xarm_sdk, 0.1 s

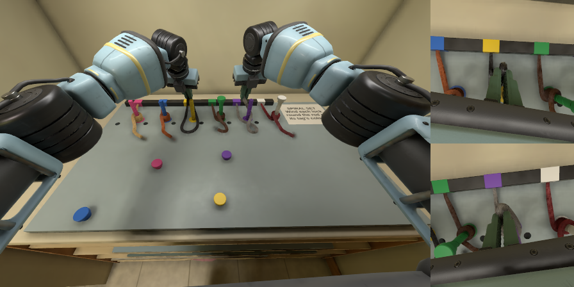R 758 -149 903, 28 1 -96, 9 -100 1, 6. L 774 77 902, 43 -9 -90, -21 -98 -1, 6. Base. Head -3 47. Camera 227 -3 1196, 68 -4 -73, -5 -100 0
right.set_servo_cartesian([757.7, -148.8, 902.8, 179.2, -16.4, 5.3])
right.set_gripper_position(48)
left.set_servo_cartesian([773.9, 76.8, 901.8, -179.6, -26.3, -12.5])
left.set_gripper_position(48)
base.move(0.0, 0.0, 0.0)
head.move(-3.0, 47.1)

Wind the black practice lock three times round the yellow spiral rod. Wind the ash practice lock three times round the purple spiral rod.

right.set_servo_cartesian([734.5, -127.2, 900.8, 179.4, -16.5, 5.3])
right.set_gripper_position(0)
left.set_servo_cartesian([751.6, 99.9, 899.4, -179.7, -26.1, -12.6])
left.set_gripper_position(0)
base.move(0.0, -0.1, 0.0)
head.move(-3.1, 46.9)
